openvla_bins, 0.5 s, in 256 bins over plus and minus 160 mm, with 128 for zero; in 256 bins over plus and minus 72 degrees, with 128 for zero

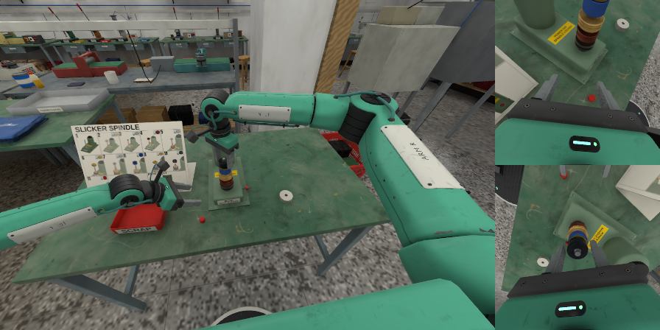R -84 -13 616, 0 73 69, -76 -44 47, 50. L -200 108 625, 59 18 79, 60 55 -58, 76. Base. Head -9 43. Camera 609, 0 -73 -68

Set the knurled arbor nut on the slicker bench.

128 128 128 128 128 129 7 128 128 128 128 128 128 176 128 128 128 128 128
